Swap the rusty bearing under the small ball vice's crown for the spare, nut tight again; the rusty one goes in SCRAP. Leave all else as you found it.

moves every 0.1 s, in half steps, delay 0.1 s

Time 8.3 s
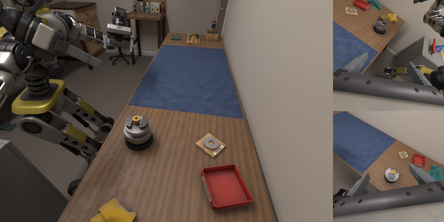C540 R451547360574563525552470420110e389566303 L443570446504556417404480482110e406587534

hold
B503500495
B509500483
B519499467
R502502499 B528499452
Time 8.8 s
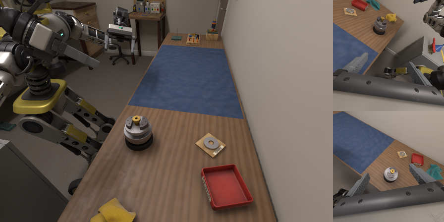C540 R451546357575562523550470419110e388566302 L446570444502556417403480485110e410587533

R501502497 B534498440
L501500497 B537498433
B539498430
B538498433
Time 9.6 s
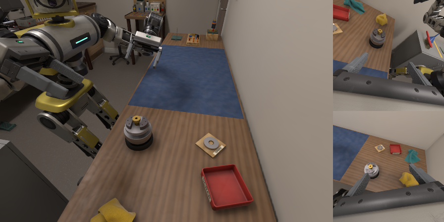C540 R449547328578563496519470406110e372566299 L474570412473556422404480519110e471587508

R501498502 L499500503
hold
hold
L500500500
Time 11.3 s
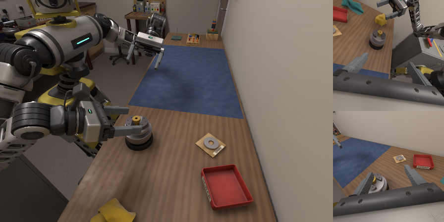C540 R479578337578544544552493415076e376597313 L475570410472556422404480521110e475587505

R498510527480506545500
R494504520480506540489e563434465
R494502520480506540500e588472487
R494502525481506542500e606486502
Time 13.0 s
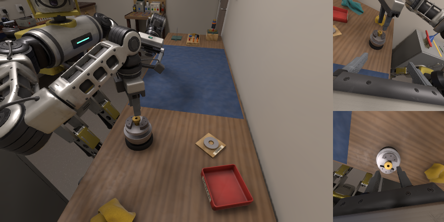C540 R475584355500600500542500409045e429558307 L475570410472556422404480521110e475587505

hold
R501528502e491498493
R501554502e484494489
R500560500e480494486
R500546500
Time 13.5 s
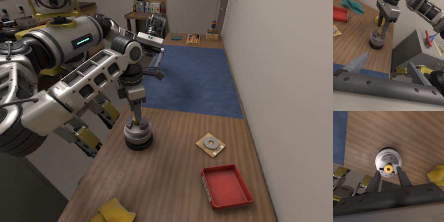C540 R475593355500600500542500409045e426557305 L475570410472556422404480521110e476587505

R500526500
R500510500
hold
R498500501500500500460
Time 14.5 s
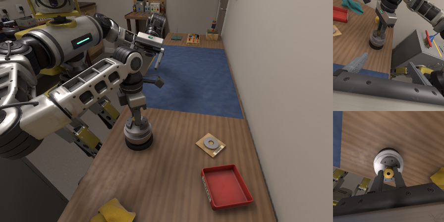C540 R475597355500600500542500409027e426558305 L475570410472556422404480521110e475587505

R500500500500408500500
R500500500500386500500
R500500500502386499500
R500500500502386499500
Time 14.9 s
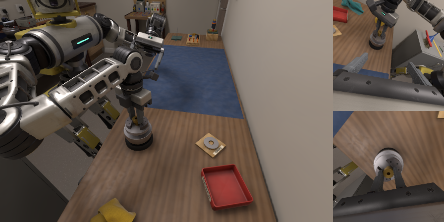C540 R475597355500600500592500461027e425558305 L475570410472556422404480521110e475587505

R500500500500388500500
R502500499500388500500
R502500499500386500500
R502500499499386498500e499490498
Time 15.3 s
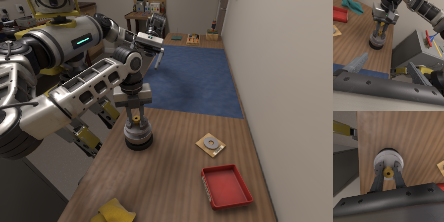C540 R475597355500600500591500542027e425558305 L475570410472556422404480521110e475587505

R502500499499388498500
R502500499500388500500
R502500499500388500500
R502500499501388497500
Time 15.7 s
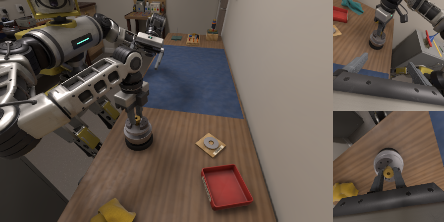C540 R475597355500600500531500595027e425557305 L475570410472556422404480521110e476587505

R502500499502386499500
R503500501500386500500
R503500501500394500511
R503500501502434499500
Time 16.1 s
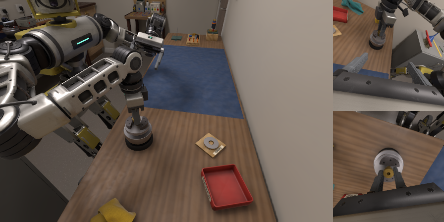C540 R475596355500600500460500592027e425557305 L475570410472556422404480521110e476587505

R501500502500476500500
R500500500500496500500
R500500500500508500500
R499500498500550500500
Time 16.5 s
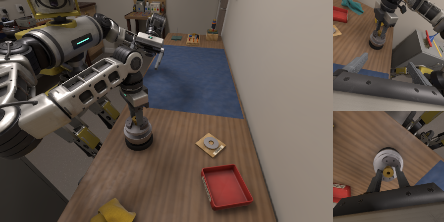C540 R475597355500600500444500583038e425557305 L475570410472556422404480521110e476587505

R499500498500594500500
R500500500500616500500
R500500500500620500500e500494500
R500500500500622500500
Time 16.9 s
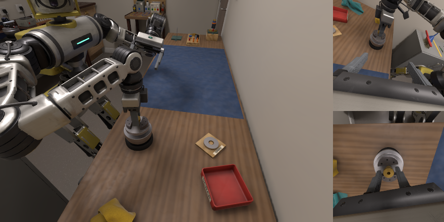C540 R475597355500600500507500600038e425557305 L475570410472556422404480521110e476587505

R500498500500622500500
R500500500500620500500
R500500500500620500500
R500500500500622500500
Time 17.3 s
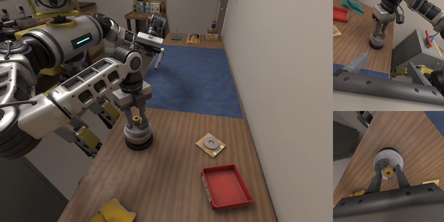C540 R475596355500600500582500558038e425557305 L475570410472556422404480521110e475587505

R501500502500622500500
R501500502502622499500
R500500500502620499500
R499500498500620500500e500498500
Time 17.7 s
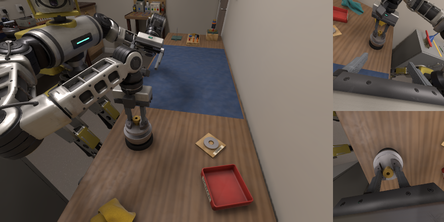C540 R475596355501600500593500462038e425558305 L475570410472556422404480521110e475587505

R500500500501622502500
R500500500500622500500
R498500501500620500500
R498500501500620500500
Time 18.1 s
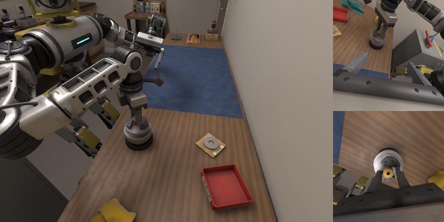C540 R475596355500600500529500404038e425558305 L475570410472556422404480521110e475587505

R500500500500622500500
R502500499500622500500e499494498
R500500500500620500500
R500500500500620500500
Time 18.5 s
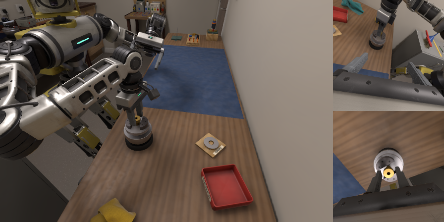C540 R475596355500600500453500412038e425558305 L475570410472556422404480521110e475587505

R500500500500622500500
R500500500500622500500
R500500500500622500500
R500500500500620500500
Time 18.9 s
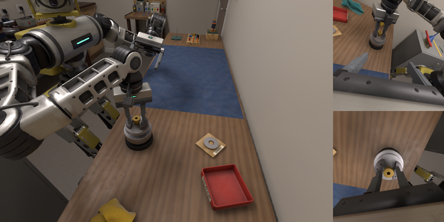C540 R475596355500600500402500481038e425558305 L475570410472556422404480521110e475587505

R500500500500612500462
R500500500500572500500
R500500500502528499500
hold
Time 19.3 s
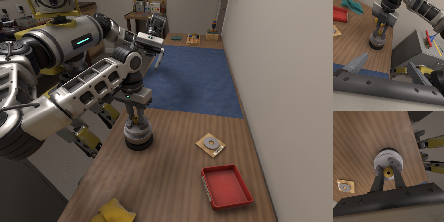C540 R475596355500600500410500544027e426559305 L475570410472556422404480521110e475587505

R500500500500492500500
R500500500500450500500
R500500500500406500500
R500500500500384500500
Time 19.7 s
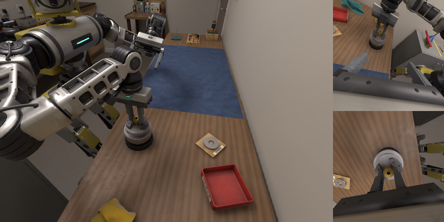C540 R475596355501600500402500522027e425559305 L475570410472556422404480521110e475587505

R500500500500378500500
R500500500500378500500e499492498
R502500499500378500500
R502500499499380498500
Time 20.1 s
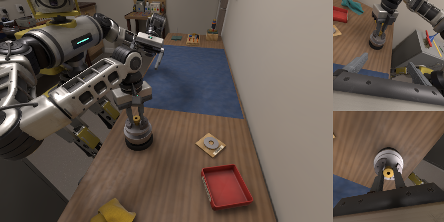C540 R475596355500600500429500430027e425558305 L475570410472556422404480521110e475587505

R502500499499380498500
R502500499500378500500
R502500499499378498500
R502500499499378498500
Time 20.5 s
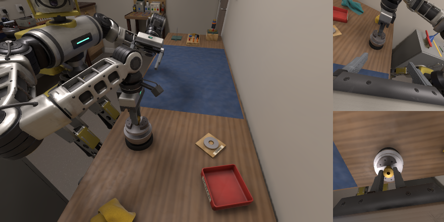C540 R475596355500600500510500400027e425558305 L475570410472556422404480521110e475587505

R502500499500380500500
R501500502500380500500
R501500502499378498500
R501500502502378499500
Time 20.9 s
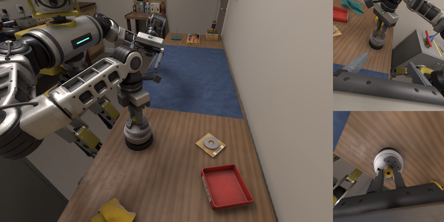C540 R475596355500600500576500435027e426558305 L475570410472556422404480521110e475587505

R500500500502378499500e495492496
R500500500502378499500
R501500502500378500500
R501500502499380498500
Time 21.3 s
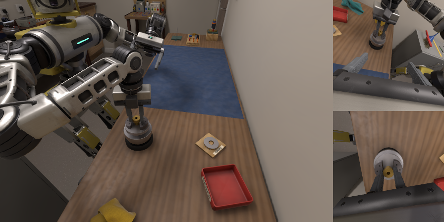C540 R475596355500600500598500519027e425557305 L475570410472556422404480521110e475587505

R501500502502380499500
R500500500500378500500
R500500500500378500500
R500500500500378500500
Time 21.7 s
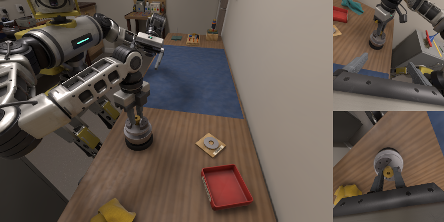C540 R475596355500600500547500588027e425557305 L475570410472556422404480521110e475587505

R500500500502378499500
R500500500502378499500
R500500500500388500500
R500500500500428500500
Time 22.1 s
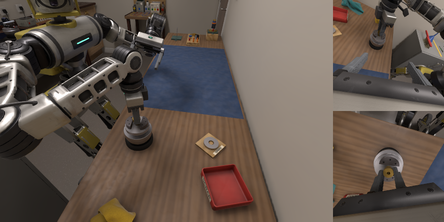C540 R475596355500600500453500588027e425557305 L475570410472556422404480521110e475587505

hold
hold
hold
R500500500500500500512
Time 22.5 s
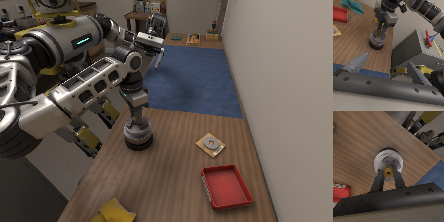C540 R475596355500600500443500582027e425557305 L475570410472556422404480521110e475587505

hold
hold
hold
R500500500500526500500e499492498
R500500500500574500500
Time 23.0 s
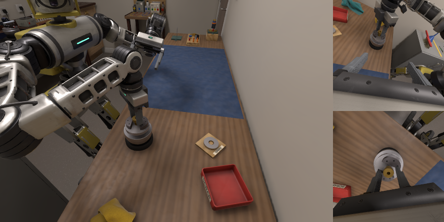C540 R475596355500600500444500583039e425557305 L475570410472556422404480521110e475587505

R500500500500608500500
R500500500500620500500
R500500500500622500500
R500500500500620500500
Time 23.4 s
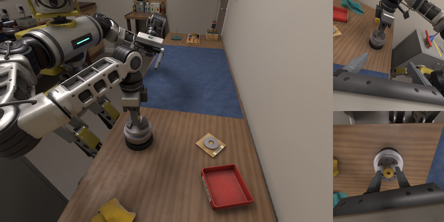C540 R475596355500600500507500600039e425557305 L475570410472556422404480521110e475587505

R500500500500620500500
R500500500500622500500
R500500500502622499500
R500500500502620499500
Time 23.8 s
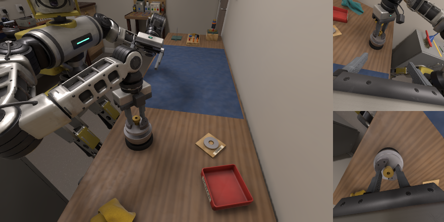C540 R475596355500600500582500557039e425557305 L475570410472556422404480521110e475587505

R500500500500620500500e499492498
R500500500501622502500
R500500500500622500500
R500500500500622500500
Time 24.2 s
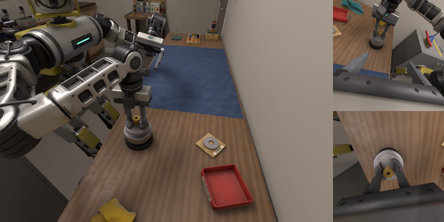C540 R475596355500600500596500473039e425557305 L475570410472556422404480521110e475587505

R500500500500620500500
R500500500500620500500
R500500500500622500500
R500500500500622500500
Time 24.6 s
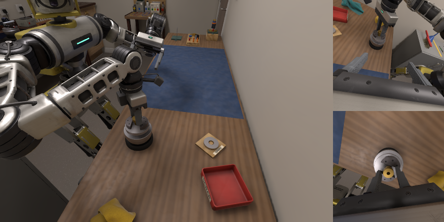C540 R475596355500600500529500404039e425558305 L475570410472556422404480521110e476587505

R500500500501620502500
R500500500501620502500
R500500500500622500500
R500500500500622500500
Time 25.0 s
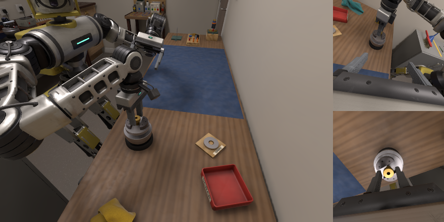C540 R475596355500600500444500417039e425558305 L475570410472556422404480521110e476587505

R500500500500622500500
R500500500500620500500e500494500
R500500500500620500500
R500500500500622500500
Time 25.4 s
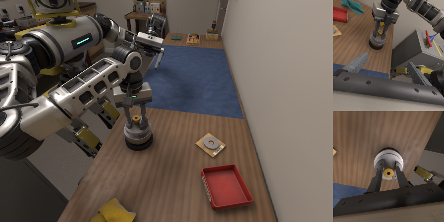C540 R475596355500600500400500491039e425558305 L475570410472556422404480521110e475587505

R500500500501596502462
R500500500500548500500
R500500500
hold
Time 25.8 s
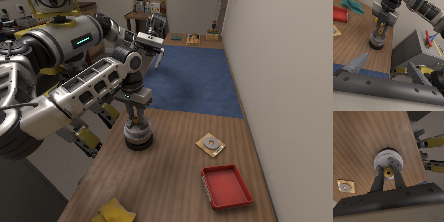C540 R475596355500600500411500545027e425558305 L475570410472556422404480521110e475587505

R500500500500472500500
R500500500500426500500
R500500500500392500500
R500500500500380500500
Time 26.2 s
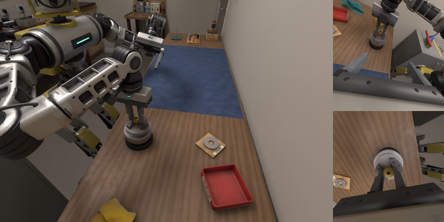C540 R475596355500600500401500511027e425558305 L475570410472556422404480521110e475587505

R500500500500378500500
R500500500500378500500
R500500500500380500500
R500500500499380498500
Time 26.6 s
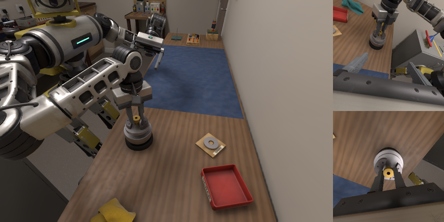C540 R475596355500600500429500430027e425558305 L475570410472556422404480521110e475587505

R500500500499378498500
R500500500500378500500e499494498
R500500500500378500500
R500500500500378500500
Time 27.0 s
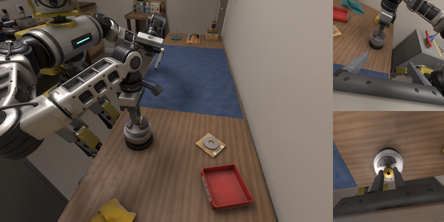C540 R475596355500600500498500400027e425558305 L475570410472556422404480521110e475587505

R500500500500380500500
R500500500500380500500
R500500500500378500500
R500500500500378500500
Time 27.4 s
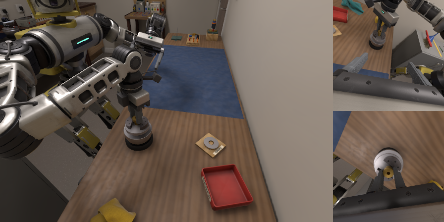C540 R475596355500600500576500435027e425558305 L475570410472556422404480521110e475587505

R500500500500378500500
R500500500500378500500e499492498
R500500500500380500500
R500500500500380500500
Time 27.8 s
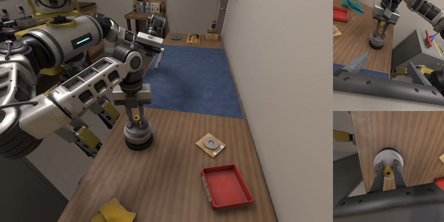C540 R475596355500600500595500530027e425557305 L475570410472556422404480521110e475587505

R500500500500378500500
R500500500500378500500
R500500500500378500500
R500500500500378500500
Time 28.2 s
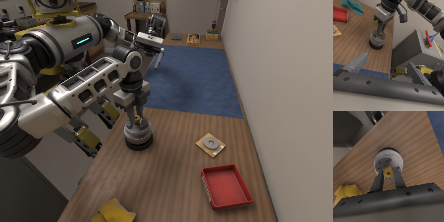C540 R475596355500600500537500593027e425557305 L475570410472556422404480521110e475587505

R500500500500380500500
R500500500500380500500
R500500500500404500500
R500500500500452500500
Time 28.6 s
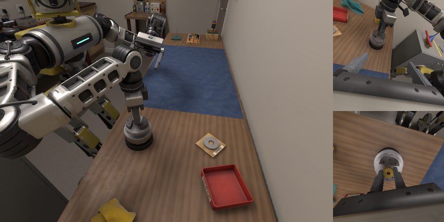C540 R475596355500600500453500588027e425557305 L475570410472556422404480521110e475587505

hold
hold
R500500500500500500511
hold
